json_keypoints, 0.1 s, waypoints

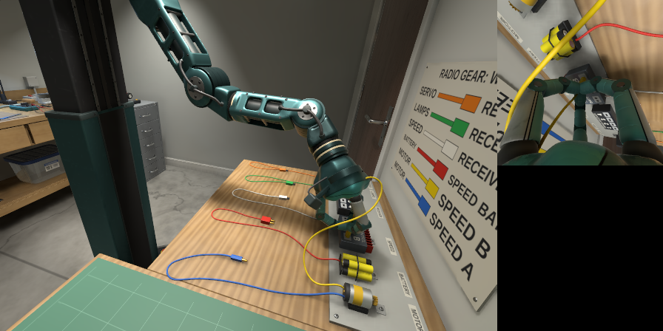R 622 -244 49, 36 -6 -93, -33 93 -19, 0, tips 0 -6 137, 5 3 137, -6 4 137. Base. Camera 457 -636 353, -12 90 -42, 99 15 5
{"arm": {"points": [579.5, -236.4, 160.8, 625.5, -252.9, 50.8, 619.0, -234.3, 47.1], "thumb": [0.0, -6.3, 137.0], "index": [5.3, 3.0, 136.9], "middle": [-6.1, 3.5, 136.7]}, "base": [0.0, 0.0, 0.000]}

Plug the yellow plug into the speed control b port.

{"arm": {"points": [579.2, -234.9, 147.0, 624.2, -252.1, 36.6, 617.5, -232.4, 32.8], "thumb": [0.0, 5.9, 128.6], "index": [-9.7, -5.9, 124.5], "middle": [8.8, -4.8, 125.0]}, "base": [0.3, 0.0, -0.001]}
